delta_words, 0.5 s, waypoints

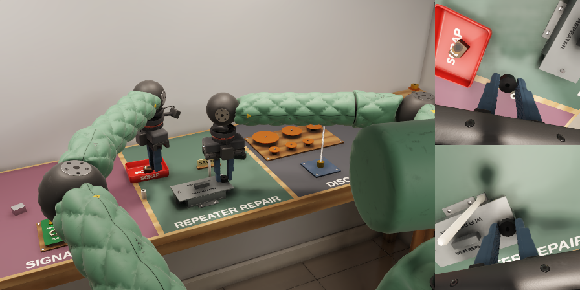R 5 730 1186, 0 100 0, 97 0 26, 23. L -189 698 1202, 0 100 0, 53 0 -85, 24. Camera 1560, -1 47 88, 100 2 0

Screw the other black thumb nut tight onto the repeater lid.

R right 0 cw 41 close 23 L right 0 close 24
